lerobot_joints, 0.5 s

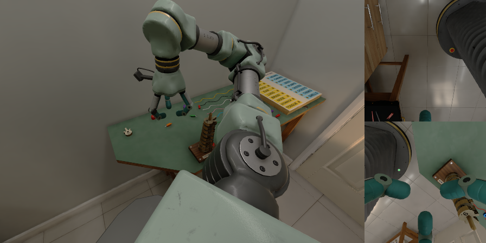R joints 104 81 -71 135 -119 142 -69, 278 -364 292, 0 1 -100, -29 -96 -1, 38, tips 0 -27 133, 23 13 133, -23 14 133. L joints 125 54 -94 125 -101 121 -59, 348 240 339, 0 0 -100, 0 -100 0, 142, tips 0 82 147, 71 -41 147, -71 -41 147. Torso joints 325. Base. Head -60 44. Camera 65 -72 604, 36 -62 -70, -87 -50 0
{"right_j1.pos": 103.7, "right_j2.pos": 81.0, "right_j3.pos": -70.8, "right_j4.pos": 135.2, "right_j5.pos": -119.3, "right_j6.pos": 142.0, "right_j7.pos": -69.2, "right_grip.pos": 26, "right_thumb_x.pos": 0.0, "right_thumb_y.pos": -26.7, "right_thumb_z.pos": 132.8, "right_index_x.pos": 23.1, "right_index_y.pos": 13.3, "right_index_z.pos": 132.9, "right_middle_x.pos": -23.5, "right_middle_y.pos": 13.6, "right_middle_z.pos": 133.1, "left_j1.pos": 124.9, "left_j2.pos": 53.9, "left_j3.pos": -94.3, "left_j4.pos": 125.2, "left_j5.pos": -100.6, "left_j6.pos": 120.5, "left_j7.pos": -58.6, "left_grip.pos": 100, "left_thumb_x.pos": 0.0, "left_thumb_y.pos": 82.0, "left_thumb_z.pos": 146.6, "left_index_x.pos": 71.1, "left_index_y.pos": -41.0, "left_index_z.pos": 146.5, "left_middle_x.pos": -71.1, "left_middle_y.pos": -41.0, "left_middle_z.pos": 146.5, "t1.pos": 325.3, "forward.pos": 0.0, "left.pos": 0.0, "turn_left.pos": 0.0, "pan.pos": -60.0, "tilt.pos": 43.9}

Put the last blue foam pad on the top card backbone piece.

{"right_j1.pos": 97.7, "right_j2.pos": 102.3, "right_j3.pos": -75.3, "right_j4.pos": 126.7, "right_j5.pos": -130.8, "right_j6.pos": 139.1, "right_j7.pos": -98.2, "right_grip.pos": 26, "right_thumb_x.pos": 0.0, "right_thumb_y.pos": -27.5, "right_thumb_z.pos": 132.9, "right_index_x.pos": 23.8, "right_index_y.pos": 13.8, "right_index_z.pos": 132.9, "right_middle_x.pos": -23.8, "right_middle_y.pos": 13.7, "right_middle_z.pos": 133.2, "left_j1.pos": 124.9, "left_j2.pos": 53.9, "left_j3.pos": -94.4, "left_j4.pos": 125.1, "left_j5.pos": -100.7, "left_j6.pos": 120.5, "left_j7.pos": -58.7, "left_grip.pos": 100, "left_thumb_x.pos": 0.0, "left_thumb_y.pos": 82.0, "left_thumb_z.pos": 146.6, "left_index_x.pos": 71.1, "left_index_y.pos": -41.0, "left_index_z.pos": 146.5, "left_middle_x.pos": -71.1, "left_middle_y.pos": -41.0, "left_middle_z.pos": 146.5, "t1.pos": 325.3, "forward.pos": 0.0, "left.pos": -0.1, "turn_left.pos": 0.0, "pan.pos": -59.9, "tilt.pos": 43.9}
